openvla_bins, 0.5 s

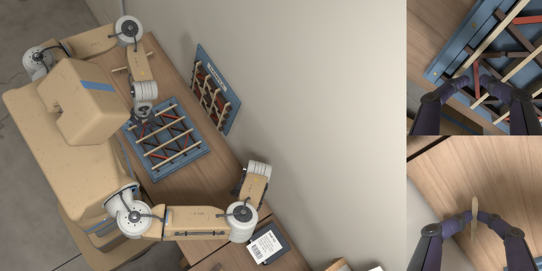R 146 229 1567, -11 36 93, -99 4 -13, 2, tips 0 -9 145, 0 9 145. L -243 -41 1635, -12 35 93, 96 26 2, 13, tips 0 15 145, 0 -14 146. Base. Camera 2444, 10 -36 -93

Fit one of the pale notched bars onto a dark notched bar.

49 72 131 123 133 149 1 128 128 128 128 129 128 128 39 151 128 155 171 32 128 129 129 128 128 128 128 128 128
